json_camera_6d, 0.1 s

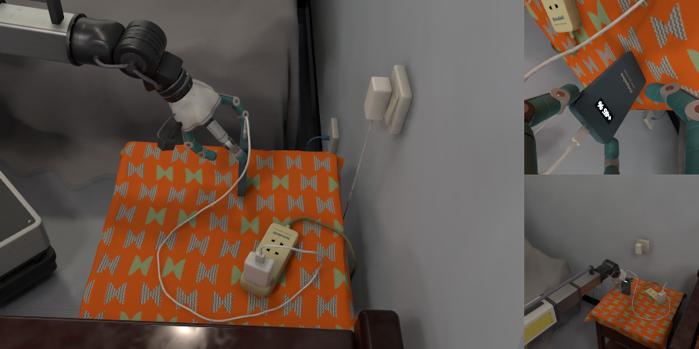R -57 -57 1007, 55 58 60, -38 -46 80, 80, tips 0 -47 147, 42 24 147, -42 24 147. Camera 1382, 6 -67 -74
{"arm": {"position": [-0.057, -0.057, 1.007], "rotation": [-0.740, 0.671, 0.034, -0.381, -0.462, 0.801], "gripper": 0.080, "thumb": [0.000, -0.047, 0.147], "index": [0.042, 0.024, 0.147], "middle": [-0.042, 0.024, 0.147]}}

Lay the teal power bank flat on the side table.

{"arm": {"position": [-0.057, -0.056, 1.007], "rotation": [-0.740, 0.671, 0.035, -0.381, -0.462, 0.801], "gripper": 0.064, "thumb": [0.000, -0.041, 0.147], "index": [0.037, 0.021, 0.147], "middle": [-0.036, 0.021, 0.147]}}
